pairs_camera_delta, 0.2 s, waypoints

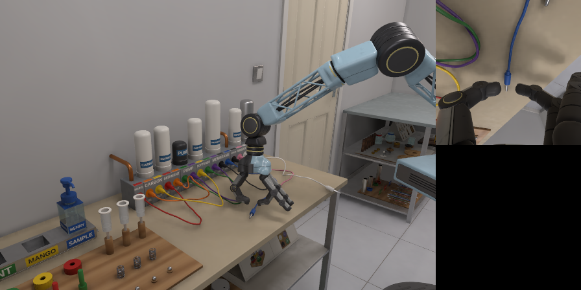R 125 206 1167, -1 99 12, 95 5 -32, 26, tips 0 -26 157, 30 123 159, 0 23 160, -30 122 159. Base. Camera 1415, 0 -95 -33

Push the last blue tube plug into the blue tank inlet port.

position x=+0 y=+30 z=+10 rotation rx=+0.0 ry=-3.0 rz=-0.7 grip=-2 thumb thumb_x=+0 thumb_y=+0 thumb_z=+0 index index_x=+0 index_y=+2 index_z=-2 middle middle_x=+0 middle_y=-2 middle_z=+0 ring ring_x=+0 ring_y=+3 ring_z=-3 | base forward=+0 left=+0 turn_left=+0.0
